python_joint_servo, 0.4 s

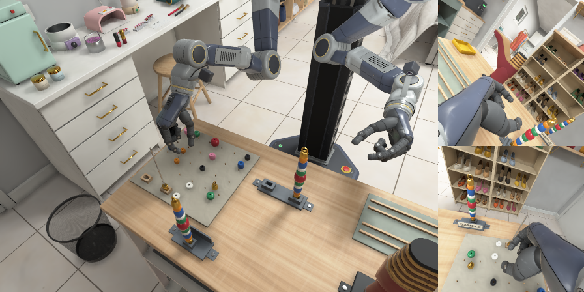R joints -20 42 31 80 -10 -78 12, 638 -170 137, 9 30 -95, 95 -32 -1, 13, tips 15 27 124, 15 67 125, 6 43 74, -10 40 66, -22 39 60. L joints 89 -36 -42 118 57 -54 0, 472 234 175, 78 -60 -18, -61 -79 0, 21, tips 16 -21 125, 15 -72 125, 7 -44 74, -10 -40 66, -22 -39 60. Torso joints 556. Base. Camera 992 237 652, -55 -45 -71, -55 83 -9
right.servo_j([-0.351, 0.737, 0.549, 1.400, -0.182, -1.354, 0.210])
right.gripper.move(0.013)
right.move_thumb(0.015, 0.027, 0.124)
right.move_index(0.015, 0.067, 0.125)
right.move_middle(0.006, 0.043, 0.074)
right.move_ring(-0.010, 0.040, 0.066)
right.move_little(-0.022, 0.039, 0.060)
left.servo_j([1.560, -0.621, -0.726, 2.058, 1.002, -0.939, -0.006])
left.gripper.move(0.021)
left.move_thumb(0.016, -0.021, 0.125)
left.move_index(0.015, -0.072, 0.125)
left.move_middle(0.007, -0.044, 0.074)
left.move_ring(-0.010, -0.040, 0.066)
left.move_little(-0.022, -0.039, 0.060)
torso.move(0.556)
base.move(0.000, 0.000, 0.000)

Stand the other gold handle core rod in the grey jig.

right.servo_j([-0.135, 0.835, 0.585, 1.109, -0.030, -1.204, -0.019])
right.gripper.move(0.016)
right.move_thumb(0.015, 0.025, 0.125)
right.move_index(0.015, 0.068, 0.125)
right.move_middle(0.006, 0.043, 0.075)
right.move_little(-0.021, 0.039, 0.060)
left.servo_j([1.560, -0.621, -0.727, 2.058, 1.000, -0.939, -0.004])
left.move_index(0.015, -0.071, 0.125)
left.move_middle(0.007, -0.044, 0.073)
left.move_little(-0.021, -0.039, 0.060)
